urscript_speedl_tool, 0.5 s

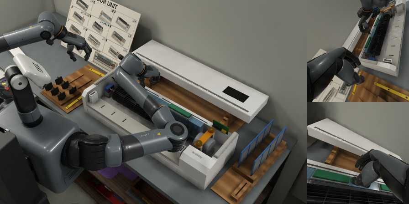R -24 990 1155, -6 99 12, 82 -1 57, 32, tips 17 23 124, 26 71 124, 6 70 125, -13 40 66. L -340 910 1241, 2 100 3, -98 2 -18, 35, tips 17 -21 124, 26 -73 125, 6 -73 124, -13 -41 66. Base. Camera 1165, 0 69 72, 100 0 0

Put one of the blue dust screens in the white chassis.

speedl(in_tool([-0.211, 0.100, -0.023, -0.06, -0.08, 0.57]), a=5) # right
rq_move(170) # right
set_thumb([0.000, 0.000, 0.000]) # right
set_index([0.000, 0.000, 0.000]) # right
set_middle([0.000, 0.000, 0.000]) # right
set_ring([0.000, 0.000, 0.000]) # right
speedl(in_tool([0.000, 0.000, 0.000, 0.00, 0.00, 0.00]), a=5) # left
rq_move(160) # left
set_thumb([0.000, 0.000, 0.000]) # left
set_index([0.000, 0.000, 0.000]) # left
set_middle([0.000, 0.000, 0.000]) # left
set_ring([0.000, 0.000, 0.000]) # left
set_base([0.000, 0.000, 0.000])
